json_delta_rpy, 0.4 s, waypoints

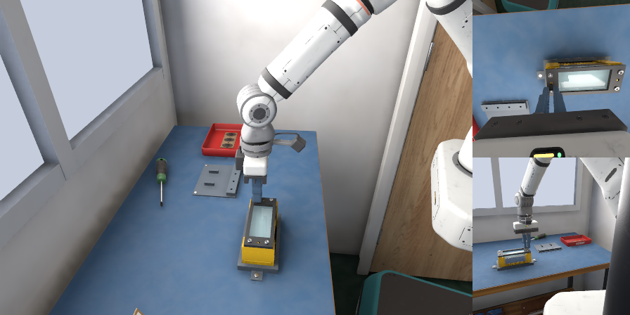R 546 291 882, 0 -1 -100, -31 95 -1, 8. Camera 318 852 1371, 38 -76 -54, -90 -43 -3

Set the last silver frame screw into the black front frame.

{"arm": {"position": {"x": 0.2, "y": -0.1, "z": 1.7}, "grip": 0.00}}
